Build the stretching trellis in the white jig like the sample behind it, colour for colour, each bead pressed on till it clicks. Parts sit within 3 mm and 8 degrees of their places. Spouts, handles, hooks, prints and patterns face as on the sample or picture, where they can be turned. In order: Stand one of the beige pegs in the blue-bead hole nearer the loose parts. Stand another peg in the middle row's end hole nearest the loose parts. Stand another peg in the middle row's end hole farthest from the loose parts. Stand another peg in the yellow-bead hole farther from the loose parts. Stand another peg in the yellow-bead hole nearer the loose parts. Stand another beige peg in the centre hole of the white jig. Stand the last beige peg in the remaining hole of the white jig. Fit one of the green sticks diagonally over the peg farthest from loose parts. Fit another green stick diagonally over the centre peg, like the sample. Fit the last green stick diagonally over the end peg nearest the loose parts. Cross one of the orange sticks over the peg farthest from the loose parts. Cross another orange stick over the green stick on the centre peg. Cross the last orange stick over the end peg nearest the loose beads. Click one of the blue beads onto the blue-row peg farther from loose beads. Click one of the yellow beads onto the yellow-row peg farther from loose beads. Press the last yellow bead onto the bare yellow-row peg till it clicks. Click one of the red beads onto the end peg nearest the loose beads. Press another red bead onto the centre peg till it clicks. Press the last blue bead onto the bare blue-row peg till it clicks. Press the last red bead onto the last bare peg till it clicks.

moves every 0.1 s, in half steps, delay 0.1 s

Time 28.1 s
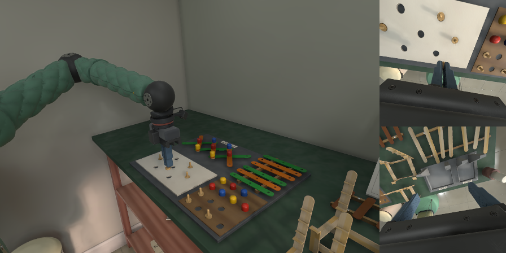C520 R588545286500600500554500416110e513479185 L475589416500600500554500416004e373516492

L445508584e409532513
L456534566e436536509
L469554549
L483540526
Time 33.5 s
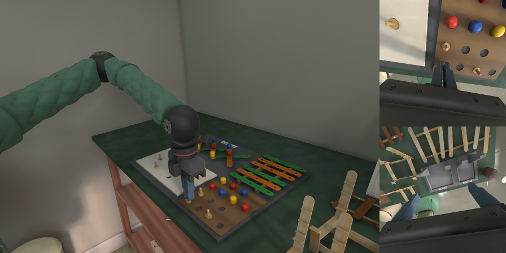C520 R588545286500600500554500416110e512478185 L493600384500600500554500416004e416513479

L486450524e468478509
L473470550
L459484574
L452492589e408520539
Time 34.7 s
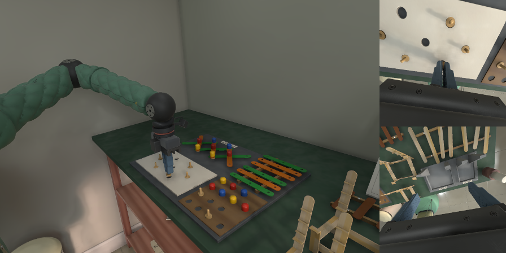C520 R588545286500600500554500416110e513479185 L477598417500600500554500416004e379519492

L498502500
L498506502
L498510502
L498510500
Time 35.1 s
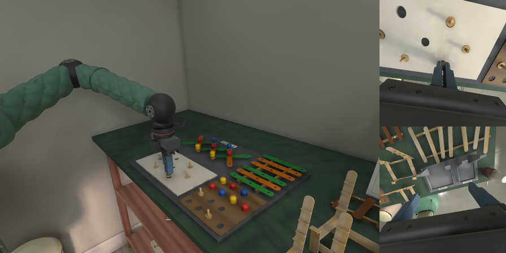C520 R588545287500600500554500416110e513479185 L477599417500600500554500416004e379520492

L498506500
hold
hold
L498498500500500498512
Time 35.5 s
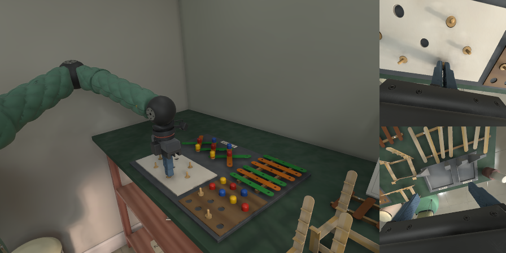C520 R588545286500600500554500416110e513479185 L477601417500600500554500416004e379520492

hold
hold
hold
hold
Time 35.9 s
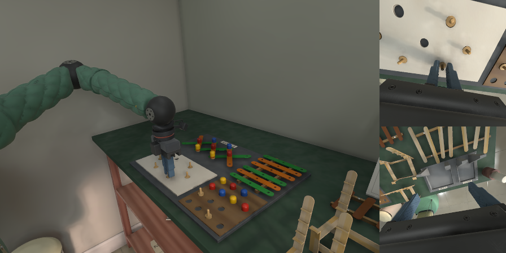C520 R588545286500600500554500416110e513479185 L477601416501600500554500416016e379520492

hold
L498486502
L498468502
L504458489
L516464464e545476487
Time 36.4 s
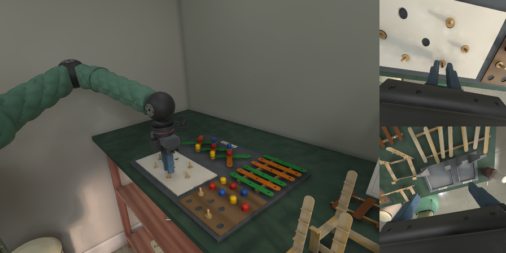C520 R588545286500600500554500416110e512479185 L478596416501600500554499416016e379518492

L532474443e575470478
L545484425
L549492415
L549496415e606488463
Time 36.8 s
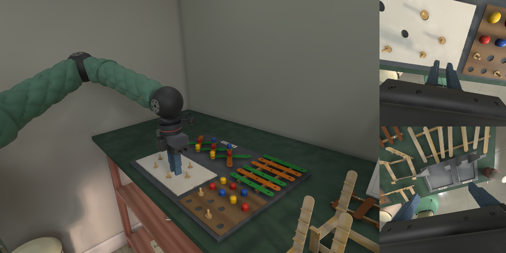C520 R588546286500600500554500416110e513479185 L487592400500600500554500416016e397513486

L547496415e607488456
L547498415e603492455
L547500415e602498451
L547504415e598500448
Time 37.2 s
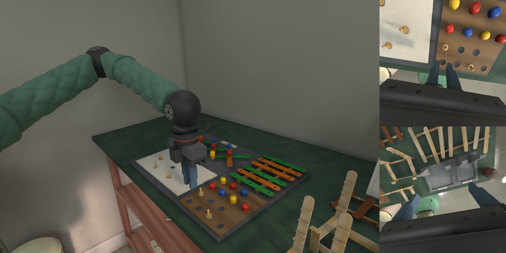C520 R588545286500600500554500416110e513478185 L498592381500600500554500416016e419509476

L543510426e588506450
L532518443
L518516465
L504506489
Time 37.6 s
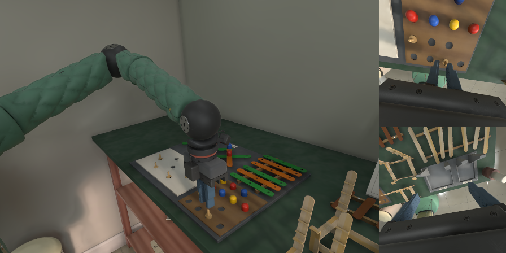C520 R588545286500600500554500416110e513478185 L506596368500600500554500416016e434510467

hold
hold
L498498500
hold
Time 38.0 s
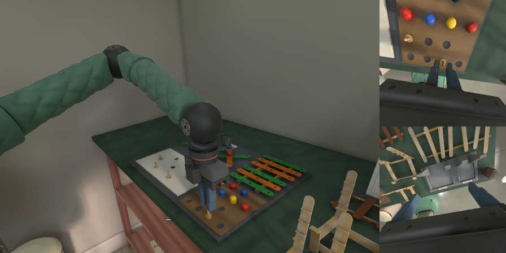C520 R588545286500600500554500416110e512478185 L506596368501600500554500416016e434510467

hold
L498498500
hold
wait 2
L498506500
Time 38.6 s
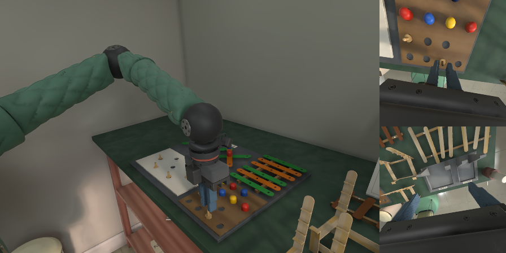C520 R588545286500600500554500416110e512478185 L506596368501600500554500416016e434510467

L496516499
L496518499
L498516500
L498508500
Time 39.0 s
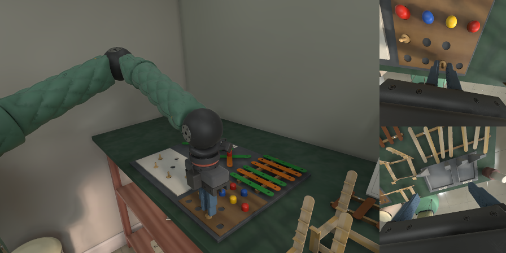C520 R588545286500600500554500416110e512478185 L506600367500600500554500416016e435513467

hold
L498498500
hold
L498498500500500500484
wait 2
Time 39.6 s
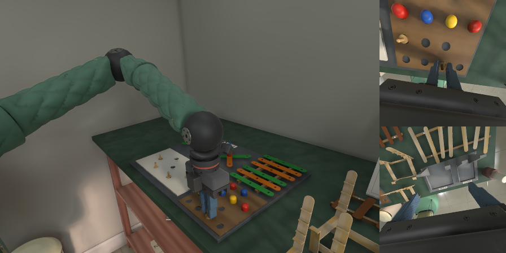C520 R588545286500600500554500416110e512478185 L506601367500600500554500416016e435513467

hold
hold
hold
L498492502
L498466502
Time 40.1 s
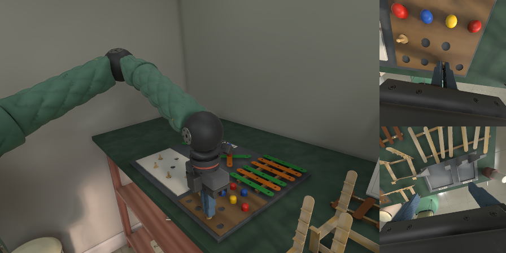C520 R588545286500600500554500416110e512478185 L506601367500600500554500416004e435513467

L495442503e490474496
L486446524
L475464550
L466478577
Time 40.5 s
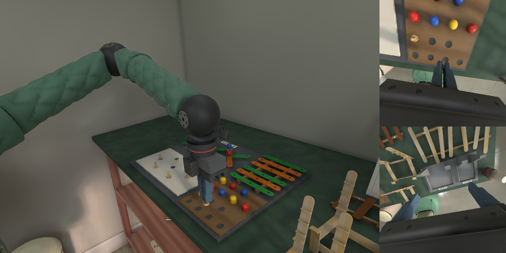C520 R588545286500600500554500416110e512478185 L503590373501600500554500416004e427508471

L460490591e425510544
L459496594e419510545
L457496594e418518543
L457496594e416520538
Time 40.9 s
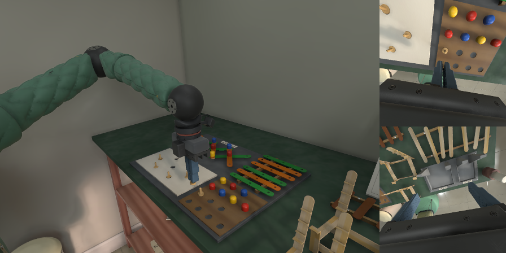C520 R588545287500600500554500416110e512478185 L495589393501600500554499416004e408510482

L457496596e413522536
L459498594e418522530
L459502596e416524528
L457504594e419526523
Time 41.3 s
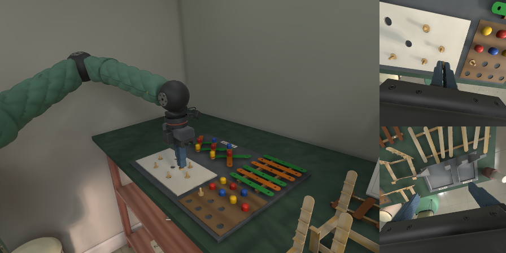C520 R588545286500600500554500416110e512478185 L487590414501600500554499416004e386514489

L458510590e424528519
L467532573
L477552553
L487540528
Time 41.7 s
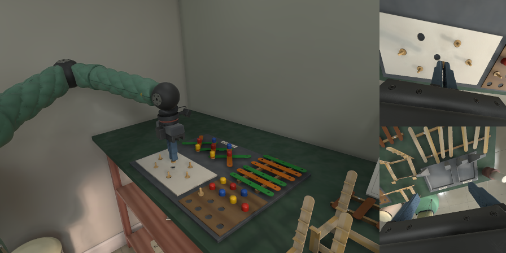C520 R588545286500600500554500416110e513479185 L480597431500600500554499416004e372521494

hold
L498498500
hold
hold
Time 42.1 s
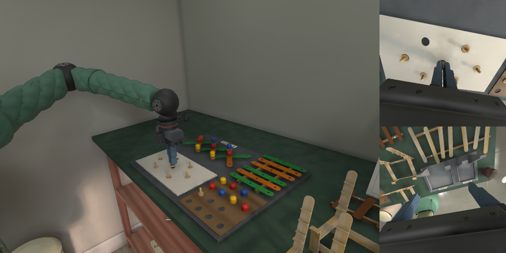C520 R588545286500600500554500416110e513479185 L479598432500600500554500416004e371522494

hold
L498502502
L496504499
L496508499
L498510500
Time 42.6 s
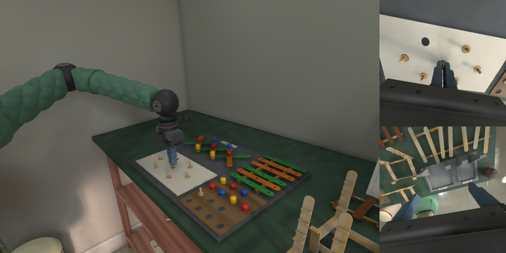C520 R588545287500600500554500416110e513479185 L479599432500600500554500416004e371523494

hold
L498500502
hold
hold
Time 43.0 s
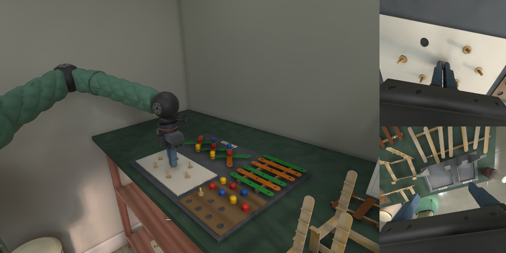C520 R588545286500600500554500416110e513479185 L479601432500600500554500416004e371523494

L498498500500500500512
hold
hold
hold
L498494500
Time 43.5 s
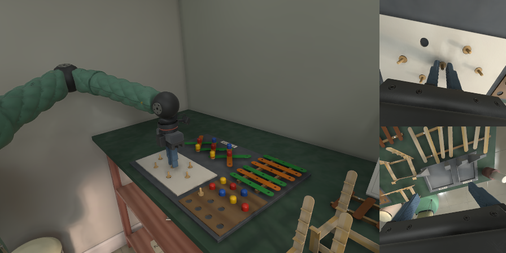C520 R588545286500600500554500416110e513479185 L479601432500600500554500416016e371523494

L498478500
L499462496e507480495
L510462477
L524470453
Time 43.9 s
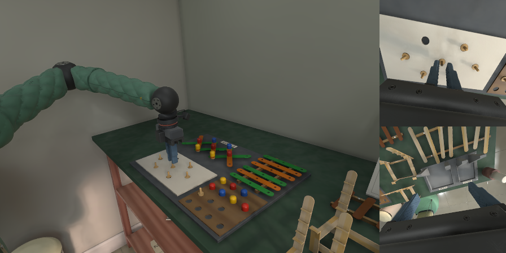C520 R588545286500600500554500416110e513479185 L480595430500600500554500416016e373520493

L538482431500500502500
L546490419e601480477
L549496413500500500500e606480472
L548498413e602490471
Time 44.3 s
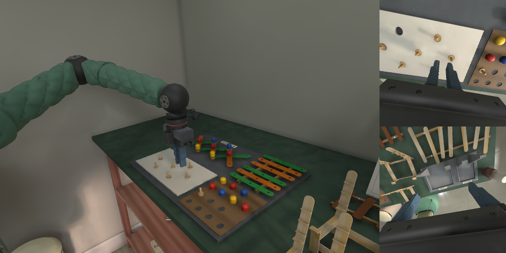C520 R588546286500600500554500416110e513479185 L490593413499600500554501416016e392515488

L548500413e605494465
L545504416e600496462
L538512431e585502466
L527518450
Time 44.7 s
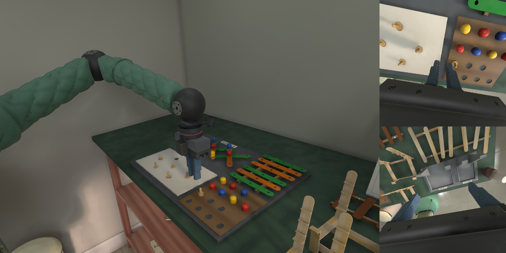C520 R588545286500600500554500416110e513479185 L500595395499600500554501416016e412513481

L511510473
hold
hold
L498498502
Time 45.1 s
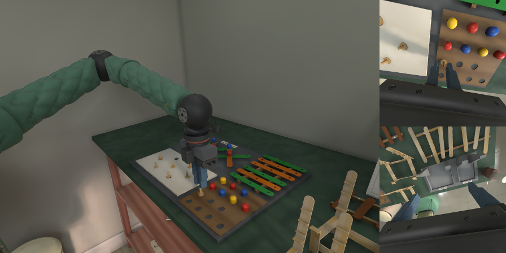C520 R588545287500600500554500416110e512478185 L502596392500600500554500416016e415513479

L500500500
L500508498
L499516494
L499518496
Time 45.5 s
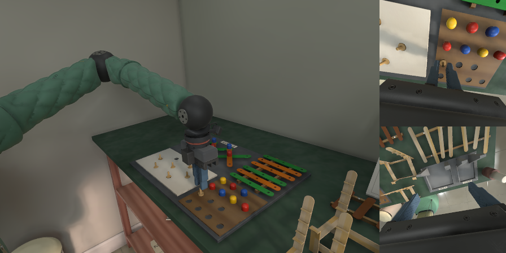C520 R588545286500600500554500416110e512478185 L502598391500600500554500416016e417515479

L498516500
hold
L498500500
L498498500
